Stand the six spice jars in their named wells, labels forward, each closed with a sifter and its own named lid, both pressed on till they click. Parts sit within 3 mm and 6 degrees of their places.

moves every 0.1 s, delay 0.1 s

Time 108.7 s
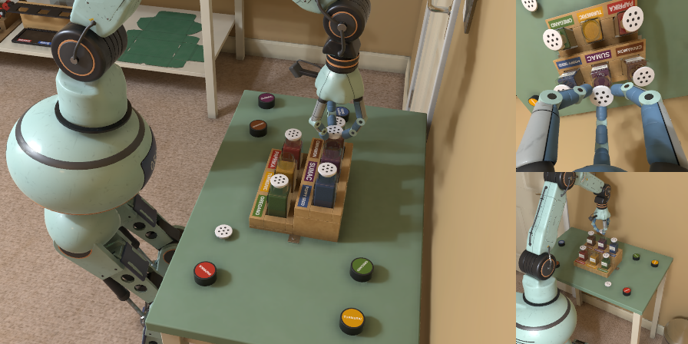C542 R537688485500600500582500557032t500475646i521512646m479511646e464582507

R500507500
R500513500
R500513500
R500512500
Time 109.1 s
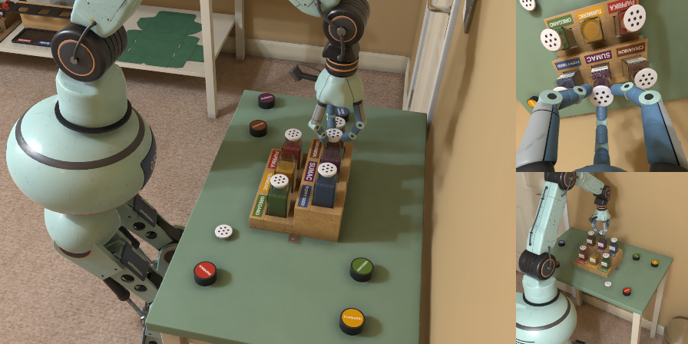C542 R537692485500600500582500557032t500475646i521512646m479511646e466583506

R500511501
R500511500
R500507500
hold
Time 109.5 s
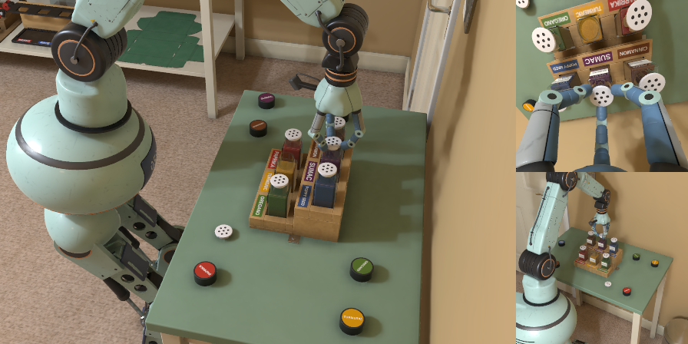C542 R537696485500600500582500557032t500475646i521511646m479511646e468584506

hold
Rt500505498i495497498m505497498
Rt500502499i498499499m502499499
Rt500499500i501501500m499500500
Rt500497500i503501500m497501500
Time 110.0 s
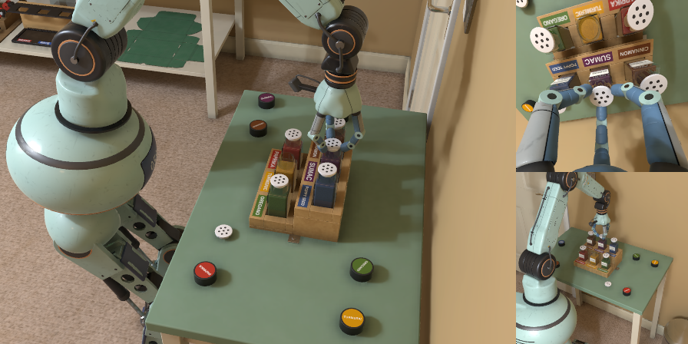C542 R537696485500600500582500557033t500475646i521512646m479512646e468584506

Rm498501500
hold
R501499500i501501500m499501500
R501492500i501501500m499501500
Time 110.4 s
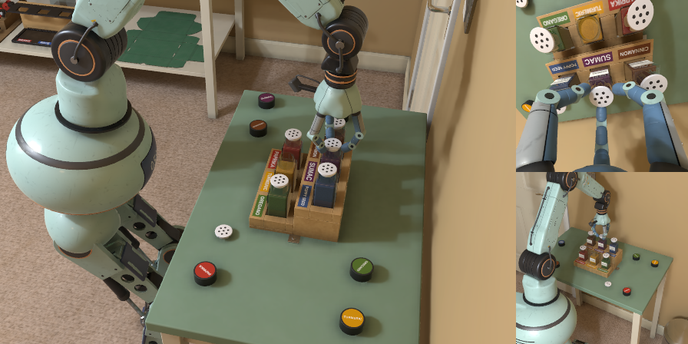C542 R537696485500600500582500557038t500472646i523513646m476513646e468584506

R500486500
R499489500t500499500m499501500
hold
hold
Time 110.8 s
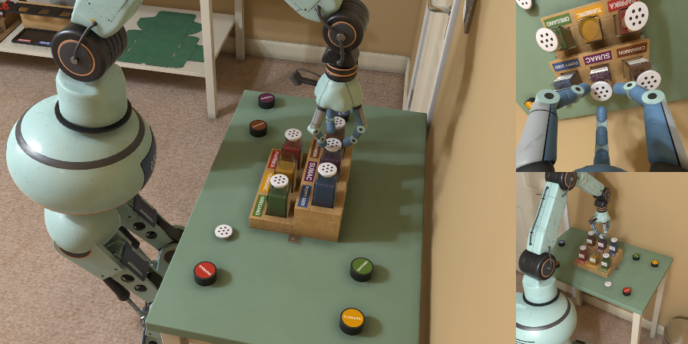C542 R537692485500600500582500557040t500472646i524514646m475514646e466583506

hold
R500499500t500511500i490495500m510495500
hold
R500501500t500511500i490494500m510495500
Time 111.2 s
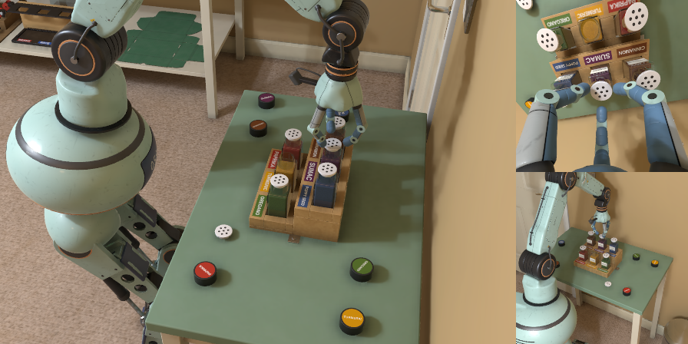C542 R537692485500600500582500557032t500476646i521512647m479512647e466583507

R500504500t500503499i495497498m505497498
R500507500t500512495i485491492m515491492
R500510500t500503499i496498498m504498498
R501511500t500510495i487493493m513493493
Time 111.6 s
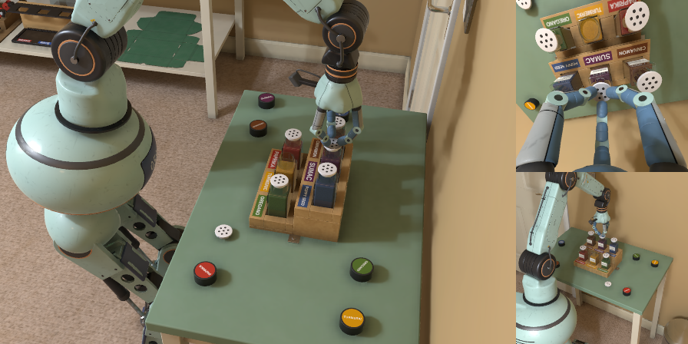C542 R537694485500600500582500557005t500488644i508505643m491505643e467584506

R501511500t500513493i484491489m516491489
R501513500t500512494
R502513501i486492491m514493491
R502513501
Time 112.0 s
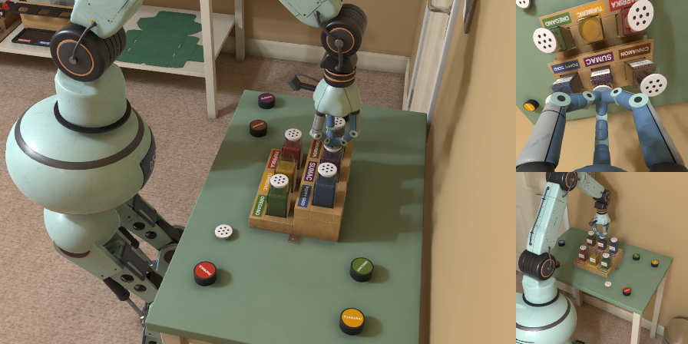C542 R537695485500600500582500557000t500493640i505502641m494503641e468584506

Ri486493491
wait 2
R502503501t500505498i489495493m510495493
R501493500t500492503i504503501m496503501
R495485498t500477505i520512505m480512505
R485481494t500473505i526515505m475515505
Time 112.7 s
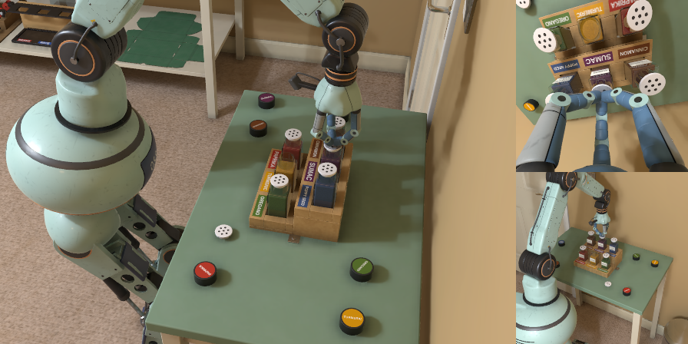C542 R537694485500600500582500557002t500489642i507503642m493504641e465583506

R469490487500502500500t500479503i522513504
R455502481500504500500
R449513478500505500500
R449520478500505501500
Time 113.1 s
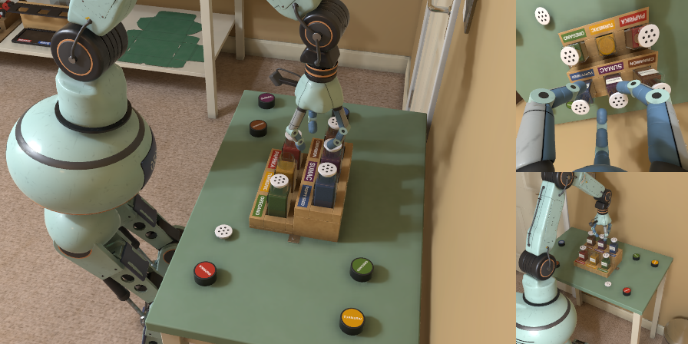C542 R522691478501600500584499554054t500464646i531517646m470517646e455576506

R450526479500505501500
R452530480500505500500
R454535480500505501500
R458539482499505501500
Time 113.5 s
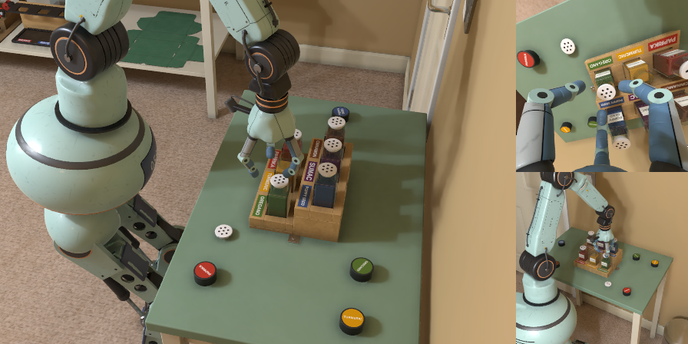C542 R498706468500600501589499547056t500464646i531518646m469518646e452576501

R461542483499505501500
R465541485500505500500
R474534489500504500500
R484524494499502501500
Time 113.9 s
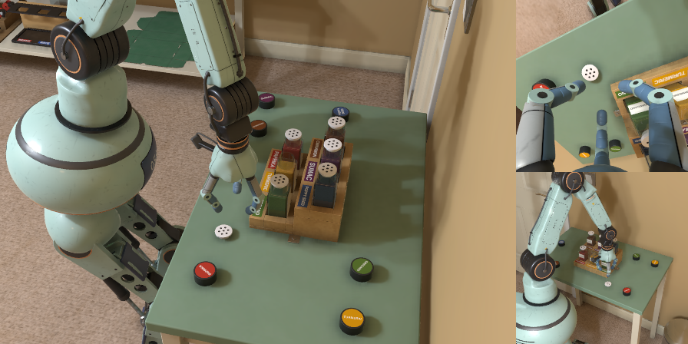C542 R484722462500600501591499541056t500464646i531518646m469518646e457582490

R493513498499501501500
hold
hold
R500500500
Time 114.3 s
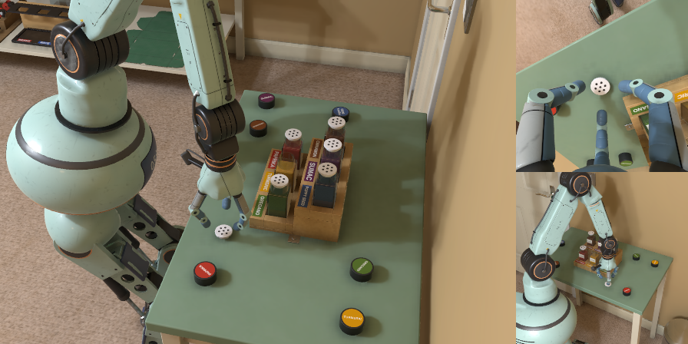C542 R481726460500600500592500539056t500464646i531518646m469518646e459583488

R500502500t500505500i496498500m504498500
R500510499
R500518498i496498500
R500519497t500505500i496498500m504498500
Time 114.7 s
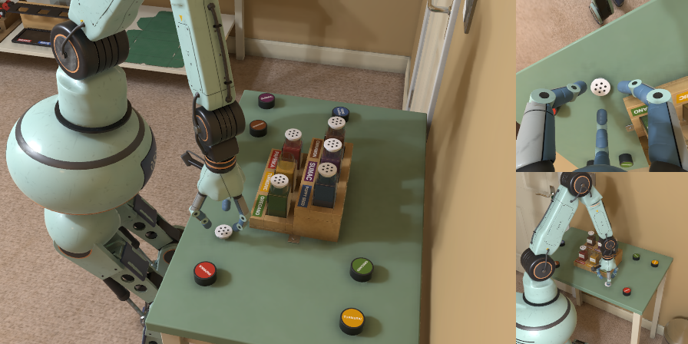C542 R481729460500600500592500539049t500468646i529517646m472516646e462586485

R499515498t500505500i496498500m504498500
R499509500i496498500
R500505501t500505500i496498500m504498500
Rt500504500i496498500m504498500
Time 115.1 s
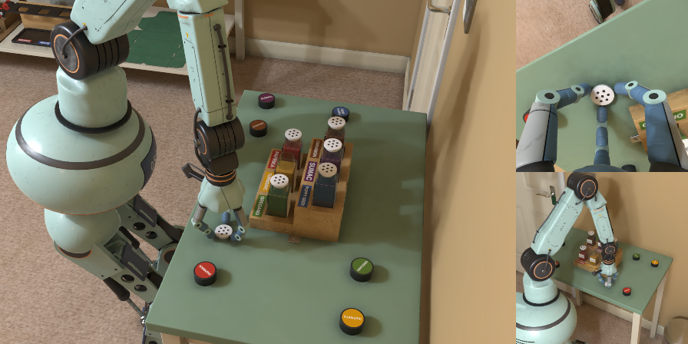C542 R480735460499600500592500539040t500473646i524514646m476514646e464590483

Rt500504500i496498500
Rt500505500i496497500m504498500
Rt500501499i498499499m502499499
Rt500504498i494496497m506496497
Rt500506497i492495496m508495496
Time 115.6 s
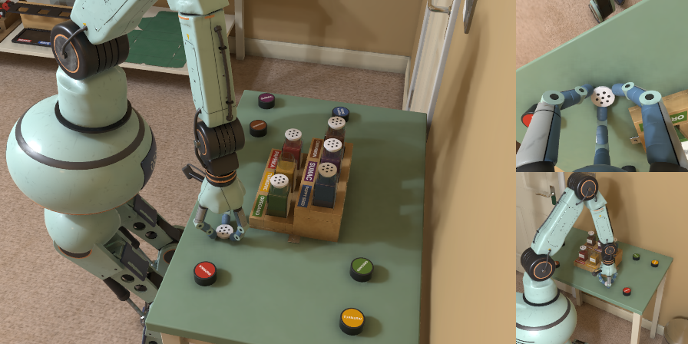C542 R481735460500600500592500539033t500477646i521513646m478513646e464590483

hold
Ri493496497
R500497500
R500492500
R502483502
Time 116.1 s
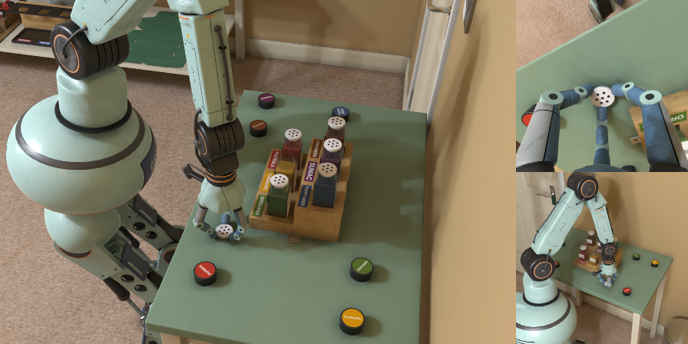C542 R481734460500600500592500539032t500477646i521512646m479512646e463588484

R506474506
R514463513500499500500
R521456519500498500500
R524453522500497500500
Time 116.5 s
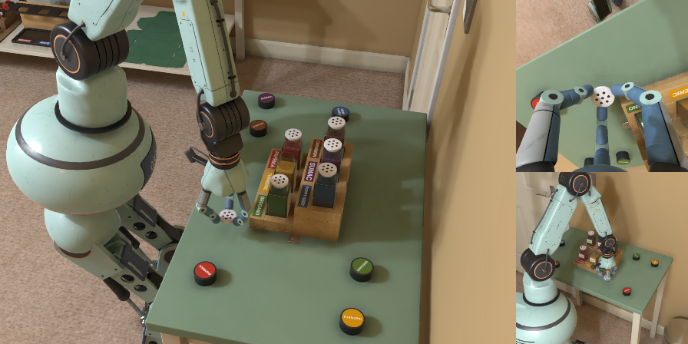C542 R485721464500600500592500540032t500477646i521512646m479512646e456579495

R526454524500497500500
R530463527501497500500
R536472531501496500500
R539482534501496500500
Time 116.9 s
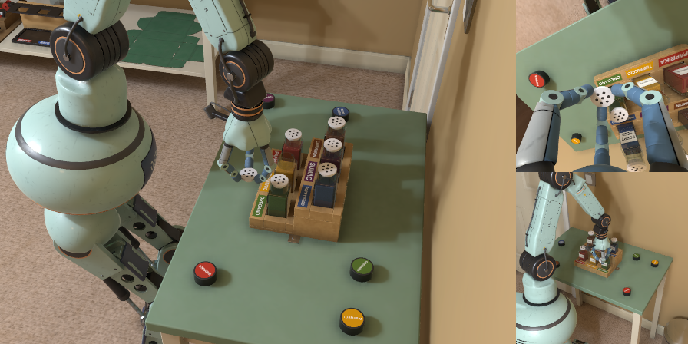C542 R498702475500600499590500544032t500477646i521512646m479512646e449573506

R539491535501497500500
R531500528501498500500
R521505519
R510505510501499499500
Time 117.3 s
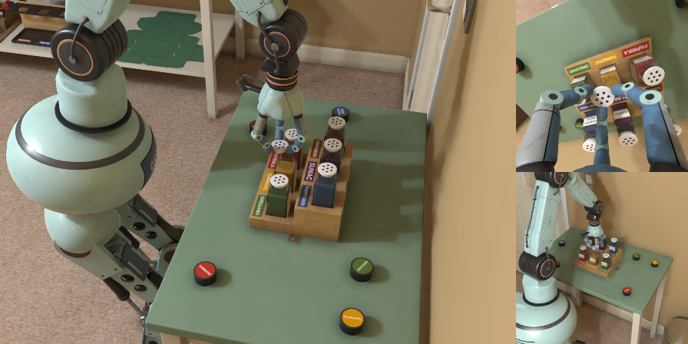C542 R512699489499600500588501548032t500477646i521512646m479512646e454575510

R503502503
hold
hold
R500507499
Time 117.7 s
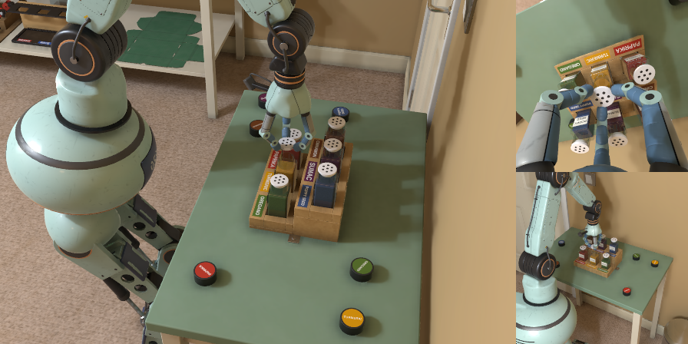C542 R514700490500600500587500549032t500477646i521512646m479512646e455576510

R500514499
R500515499500501500500
R500512500
R500511500
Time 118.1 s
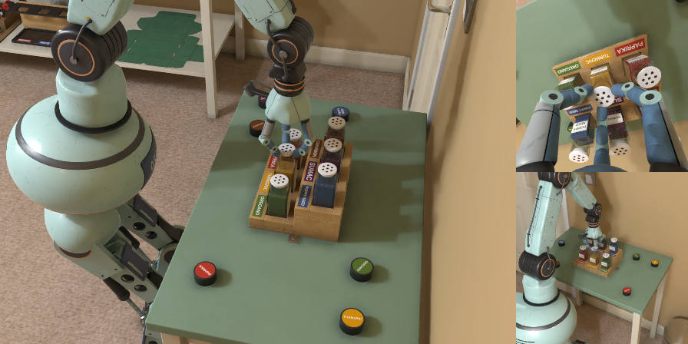C542 R514705490500600500588500548032t500477646i521512646m479512646e458578508

R500511500
R500507500
hold
hold
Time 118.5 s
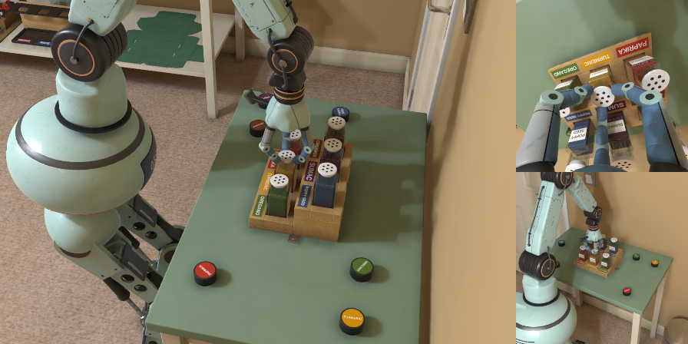C542 R514709490500600500588500548032t500477646i521512646m479512646e460579508

hold
Rt500504498i494498498m505497498
Rt500501499i498499499m502499499
Rt500499500i501500500m499501500
Rt500497500i503501500m498502500
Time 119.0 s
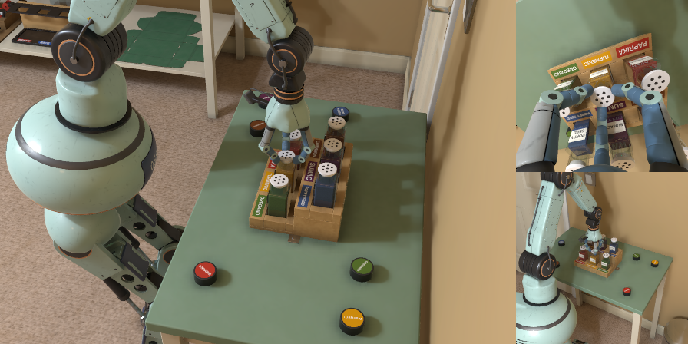C542 R514709490500600500588500548033t500476646i521513646m478513646e460579508

Rm498501500
hold
R500499500t500498500
R500492500
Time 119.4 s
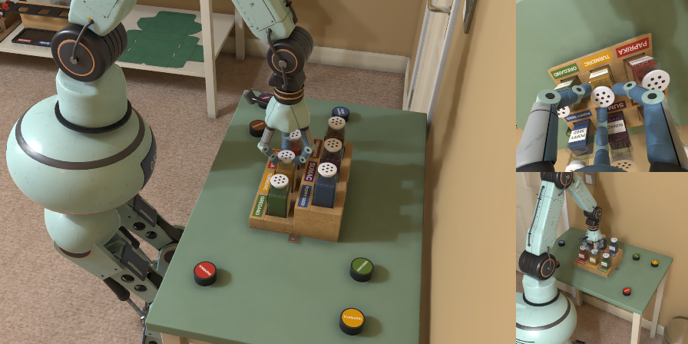C542 R514709490500600500588500548038t500474646i524513646m476514646e460579508

R500486500t500498501
R500490500i501501501m499500501
R500497500
hold
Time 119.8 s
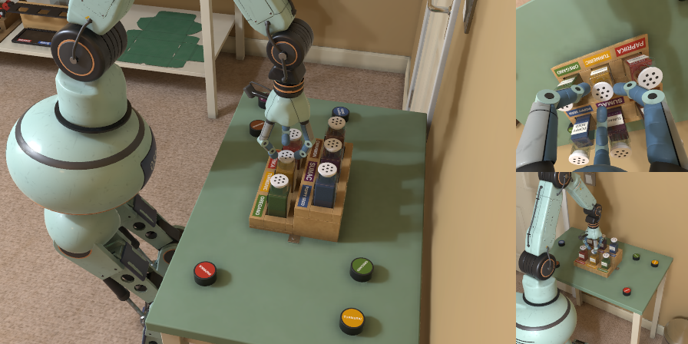C542 R514705490500600500588500548041t500472647i525514647m475514647e458577509

hold
R500499500t500507500i494497500m506497500
R500498500t500513500i489494500m511494500
R500500500t500513500i489493500m511494500
R500504500t500505498i494496497m506497497
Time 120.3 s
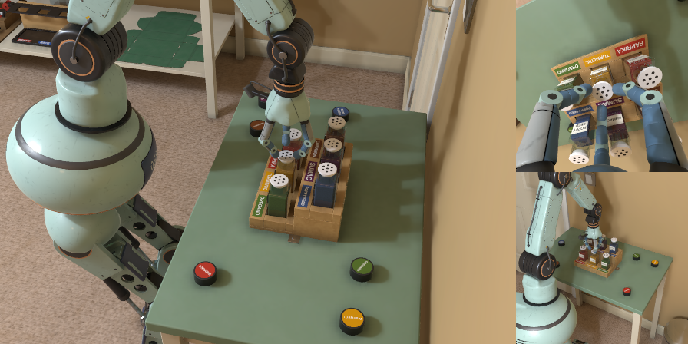C542 R514704490500600500588500548022t500482647i517510647m483510647e457577509

R500508500t500513494i483490491m517490491
R500510500t500505498i494497497m506497497
R500511500t500511496i488493494m512493494
R500511500t500512494i485491490m515491490
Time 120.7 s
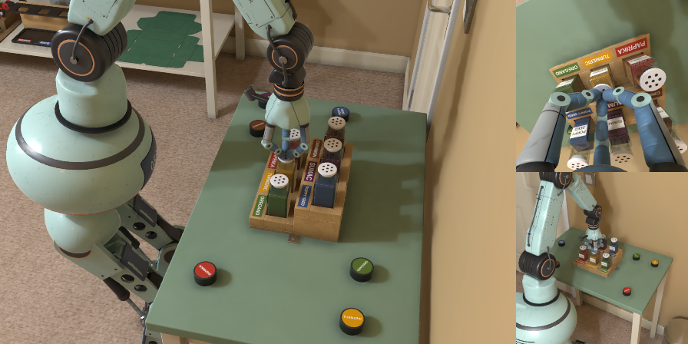C542 R514707490500600500588500548001t500491643i507504642m493504642e459578508

R501512500t500507497i490494494m510494494
R502513501t500504499i493496496m507496496
R503513501
hold
Rt500505499i492495496m508496496
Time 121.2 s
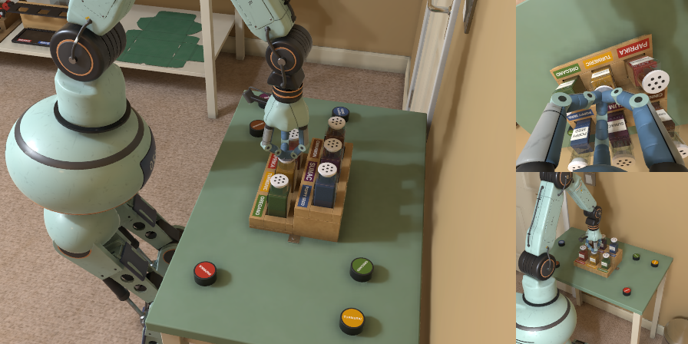C542 R513708490500600500588500548000t500493641i506503641m494503641e460579508

hold
R502512501
R502503501t500496502i500501500m499500500
R502493502t500479505i517510504m483510504
R500484508t500474505i528516505m472516505
R496479518500502500500t500472503i527516504m473516504
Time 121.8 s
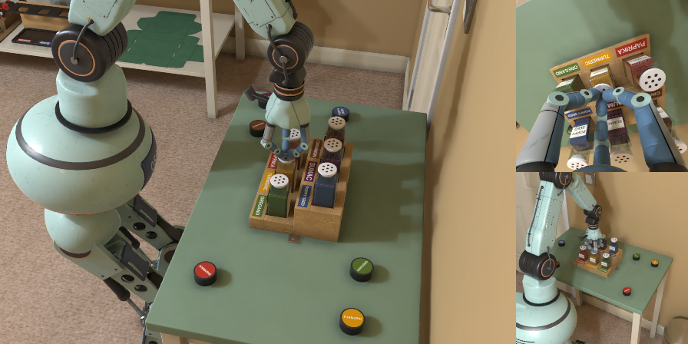C542 R514704491500600500588500548027t500476646i518510645m482510645e457577509

R490487536500505500500
R486498552500507500500
R485504560500509500500
R485508561501510500500
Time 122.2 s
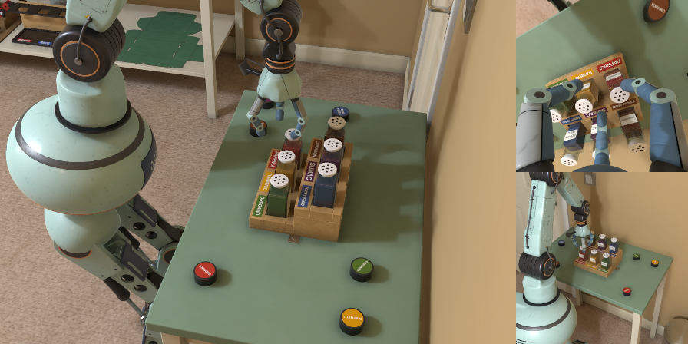C542 R508702512500600499592500539065t500459647i535520647m465520647e451573517

R485519558501510500500
R486530554501510500500
R488537552501511500500
R489538548501510500500
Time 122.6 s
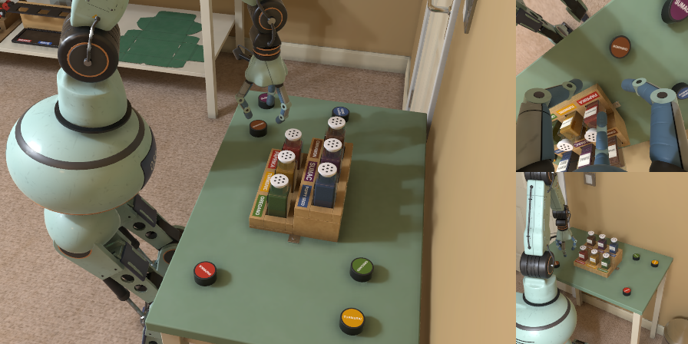C542 R502713536500600499597500524066t500459647i535521647m464520647e457577525

R491532536501508500500
R494524522501505500500
R497514511501503500500
R499505503
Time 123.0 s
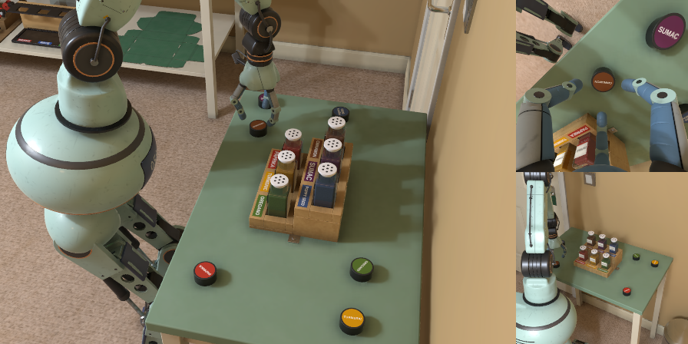C542 R499724548500600499599500515066t500459647i535521647m464520647e465582533

R499501500501500500500
hold
hold
R500511501t500505500i496497500m504498500
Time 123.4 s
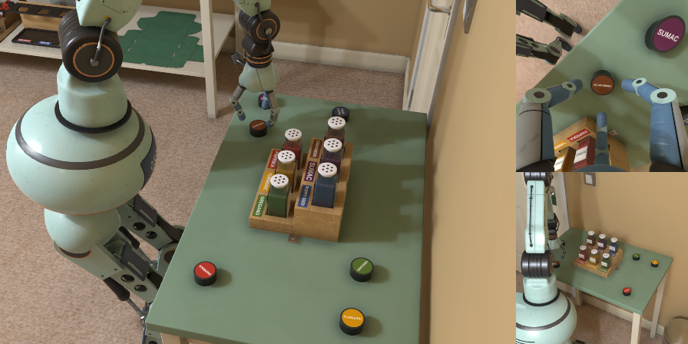C542 R499724548500600500599500515066t500459647i535521647m464520647e465582532

R499521502
R500521503t500505500i496497500m504498500
R500516502t500505500i495497500m505497500
R499510500t500505500i495498500
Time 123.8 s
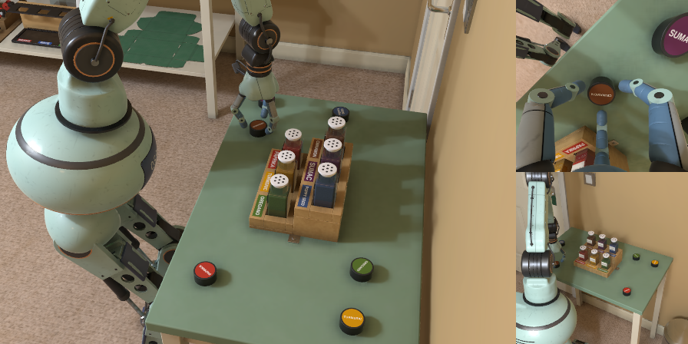C542 R499733549500600500599500515055t500465647i531518647m468518647e471588535

R500504500t500505500i495498500m505497500
R500501500t500505500i495497500m505497500
Rt500505500i496497500
Rt500505500i496497500m505497500
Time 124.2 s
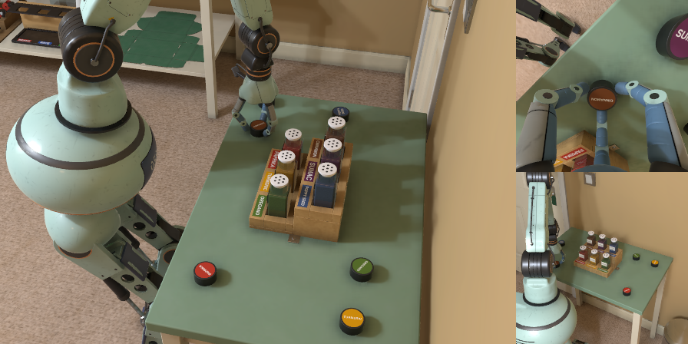C542 R499734548500600500599500515043t500471647i525515647m474515647e472589536

Rt500501499i498499499m502499499
Rt500505498i492496497m508496497
Rt500510496i486492494m514492494
Rt500514495i483490493m517490493
hold
R500497500i484491493m516491493
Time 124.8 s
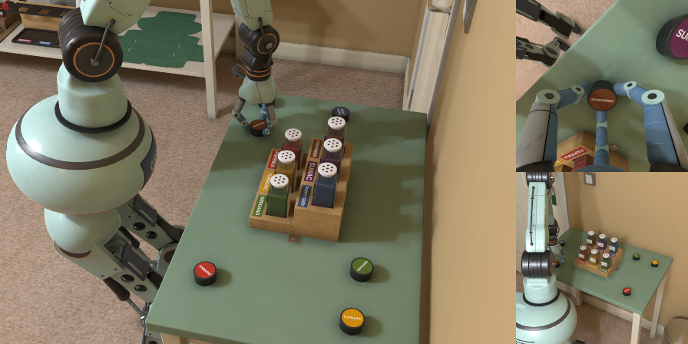C542 R499734548500600500599500515039t500473646i524514646m475514646e472589535

R501493499
R504484495500499500500
R510474489500497500500
R520467479500492500500
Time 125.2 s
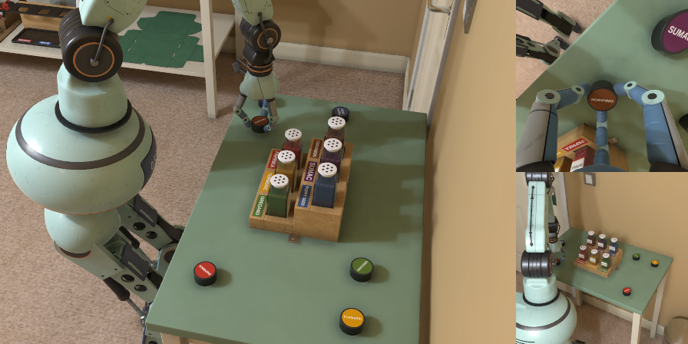C542 R501727546500600500598500517039t500473646i524514646m475514646e467584532

R529463470500487500500
R533462466500484500500
R534462465500482500500
R533462466499481500500
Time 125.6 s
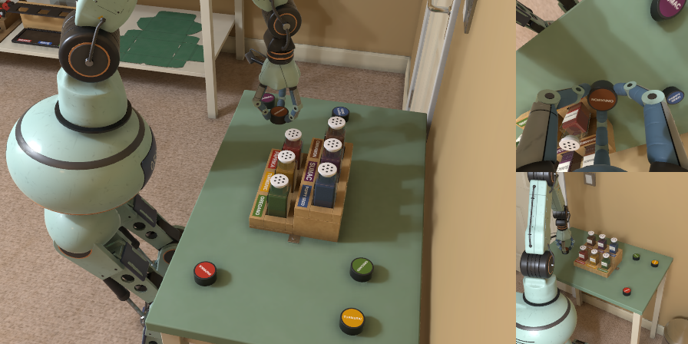C542 R515710532500600501592499539039t500473646i524514646m475514646e461579523

R533463466499481500500
R534463466499481500500
R534462465499481500500
R533464466499482500500
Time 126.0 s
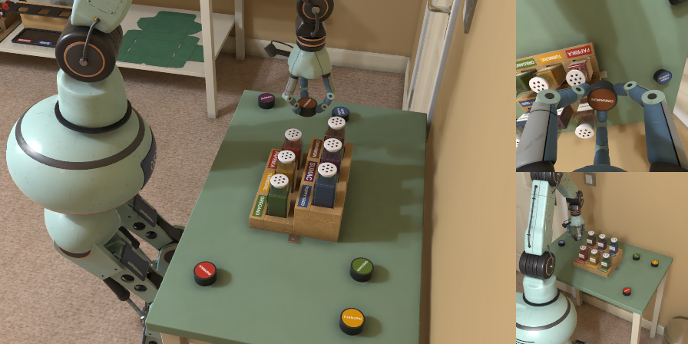C542 R530693517500600501577499564039t500473646i524514646m475514646e459578518

R531467468499483500500
R526477474500486500500
R519488481500490500500
R510496490499495500500
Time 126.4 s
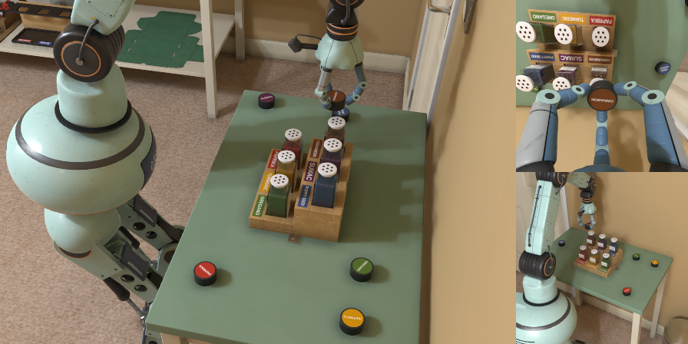C542 R541682505500600501561499579039t500473646i524514646m475514646e463580514

hold
R500500500
R500500500
R500502500
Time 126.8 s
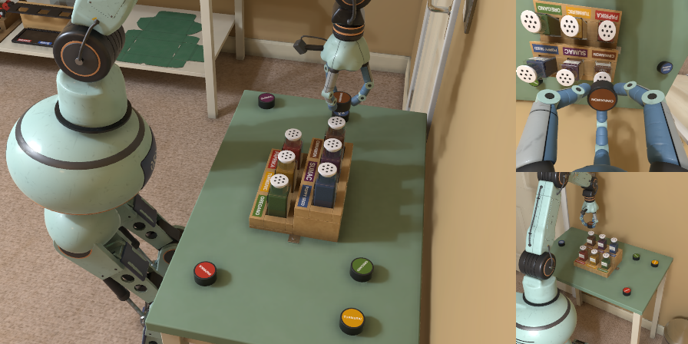C542 R542682504500600500560500580039t500473646i524514646m475514646e464581514

R499510500
R498518500
R498520500
R499518501
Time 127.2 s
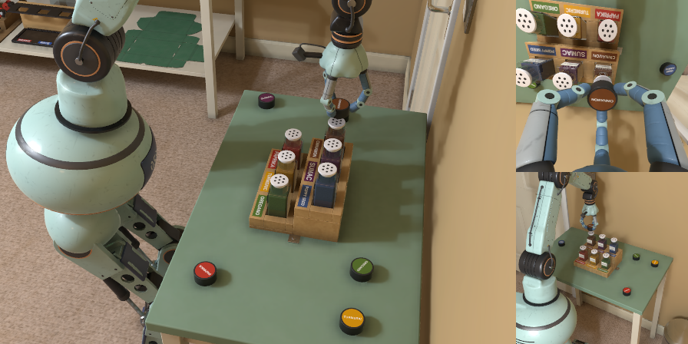C542 R541688504500600500560500580039t500473646i524514646m475514646e466582513

R500516501
R500513500
R500508500
hold
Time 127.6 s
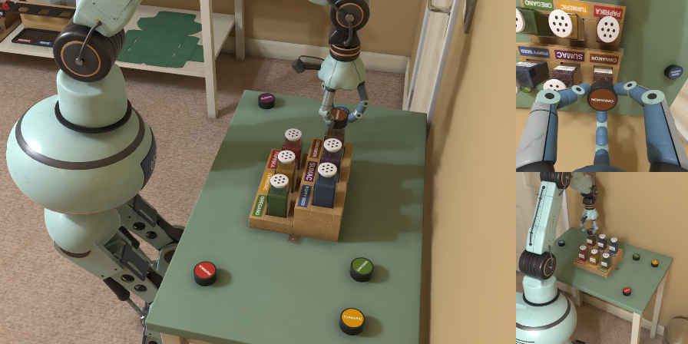C542 R541694504500600500560500580039t500473646i524514646m475514646e468584513

hold
hold
R500503499t500520491i475485486m525487487
R500506499t500527486i467481478m533482479
R500507500t500527486i467480478
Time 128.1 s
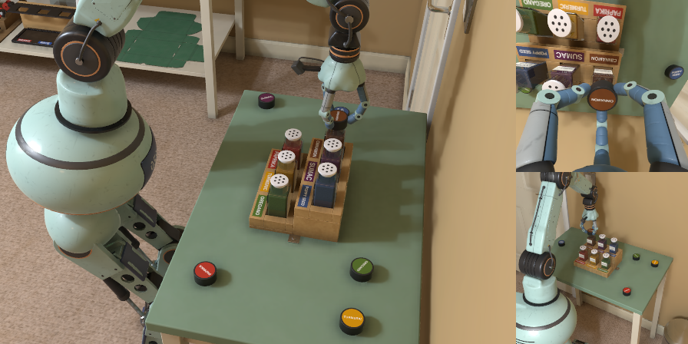C542 R541695504500600500560500580039t500473646i524514646m476514646e469584513

R500506501m533481479
R500507500i467480478
R500508500
R500510500
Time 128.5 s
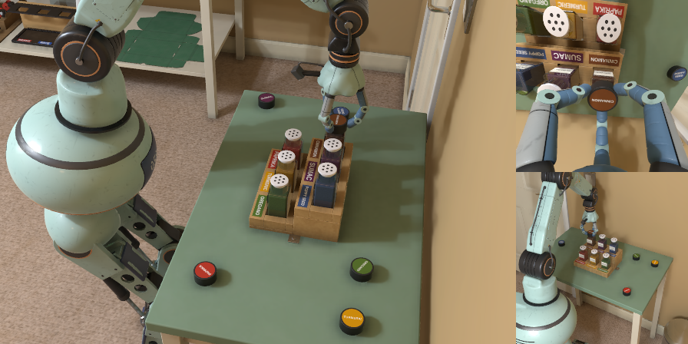C542 R541697504500600500560500580038t500474645i524514646m476514645e470585513

R500513500
hold
hold
R500506500t500520491i474485486m526485486
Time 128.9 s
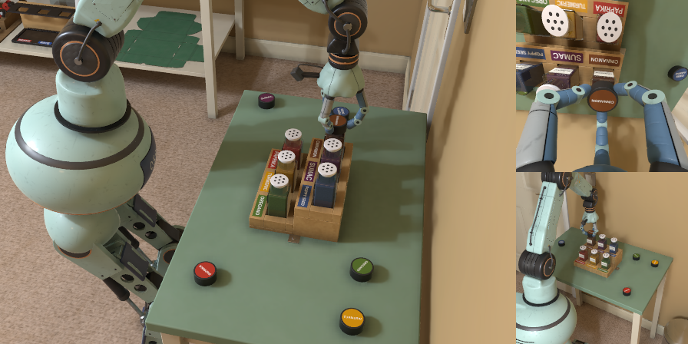C542 R541698504501600500560500580038t500474645i524514645m476514645e470585513

R500500500t500507498i490494497m509495497
R500499500t500499500i501500500m499500500
R500499500t500497500i502501500m498501500
R500498500t500496500i504502500m496502500
